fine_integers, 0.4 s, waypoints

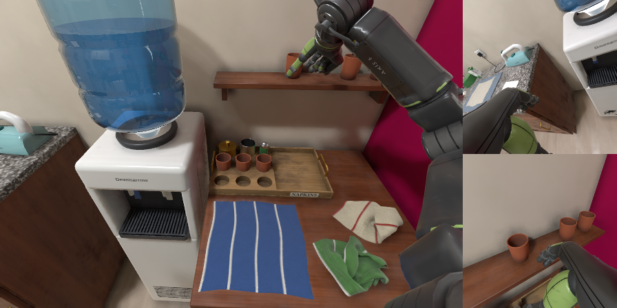R 535 -485 375, 58 11 -81, 18 -98 0, 72, tips 15 3 125, 24 90 126, 6 91 125, -10 41 66, -21 39 59. L 427 283 255, 0 0 -100, -100 0 0, 96, tips 15 12 123, 21 -106 124, 4 -106 125, -13 -107 122, -28 -104 102. Base. Head -28 38. Camera 97 -41 555, 69 -37 -62, -47 -88 0
53450,-48467,37514,-29155,-2701,-9567,7246,1475,315,12458,2354,9041,12554,641,9082,12540,-967,4060,6635,-2102,3928,5927,42661,28319,25531,22207,-22204,-23,9600,1503,1197,12309,2111,-10564,12424,398,-10618,12530,-1255,-10691,12154,-2815,-10436,10223,0,0,0,-4881,6648

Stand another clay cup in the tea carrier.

57180,-52367,41119,-30193,307,-8861,7240,1478,293,12456,2343,8889,12549,637,9062,12543,-971,4064,6593,-2155,3926,5860,42662,28307,25538,22198,-22202,-9,9600,1500,1195,12309,2112,-10564,12424,398,-10617,12530,-1257,-10692,12153,-2816,-10435,10223,-23,-41,2,-4884,6664
